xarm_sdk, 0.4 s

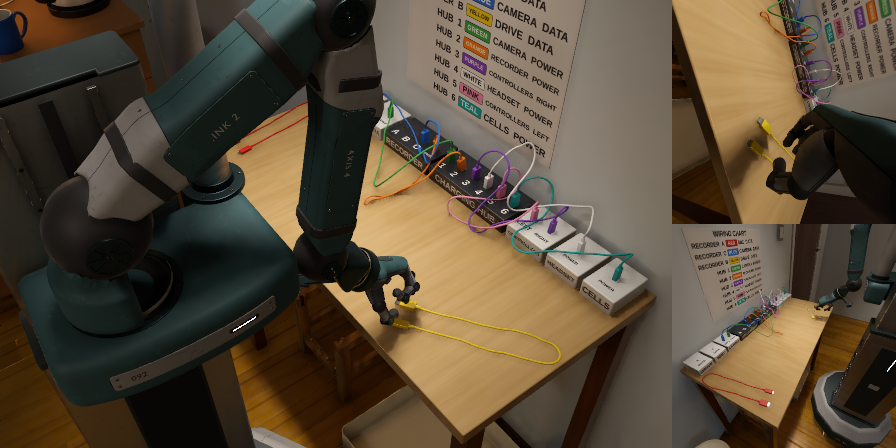R 105 386 50, 38 16 -91, -39 92 0, 11, tips 17 29 107, 18 65 108, 6 44 74. Base. Camera 649 -47 897, -63 37 -68, 54 84 -5
arm.set_servo_cartesian([104.9, 386.3, 50.0, -179.8, 24.0, -156.9])
arm.set_gripper_position(96)
arm.move_thumb(17.2, 28.6, 106.7)
arm.move_index(17.7, 65.3, 107.9)
arm.move_middle(6.3, 43.5, 74.4)
base.move(0.0, 0.0, 0.0)

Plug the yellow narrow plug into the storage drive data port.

arm.set_servo_cartesian([103.1, 386.2, 35.5, -179.9, 24.0, -156.8])
arm.move_thumb(17.3, 28.1, 106.6)
arm.move_index(17.6, 65.4, 107.8)
arm.move_middle(6.3, 43.6, 74.2)
